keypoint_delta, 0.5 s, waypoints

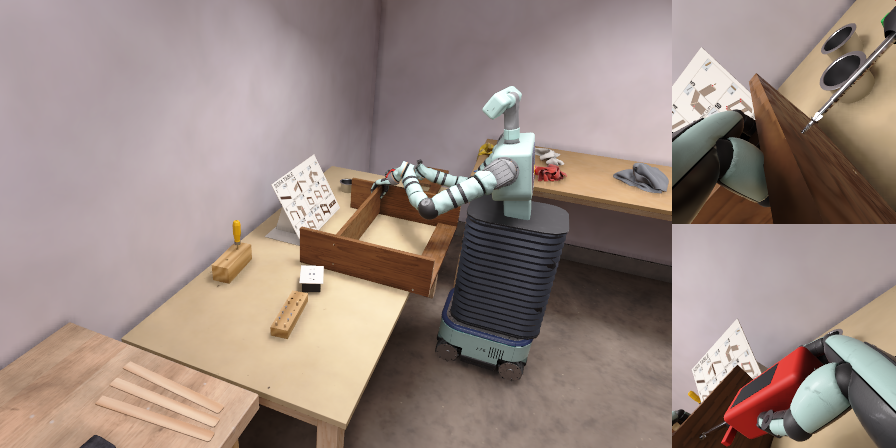R 333 936 2296, -49 -1 -87, -87 -1 49, 37, tips 10 15 104, 18 64 105, 4 64 105. L 246 961 2093, -14 99 6, 91 15 -39, 12, tips 10 -26 104, 16 -51 105, 2 -52 104. Base. Camera 1787, 2 47 88, 100 -4 0

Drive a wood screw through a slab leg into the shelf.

R497500493488499506513500492t507528491i500491499m501485497 L502498502489499505512502496t509458472i501531480m503516491 B500500500
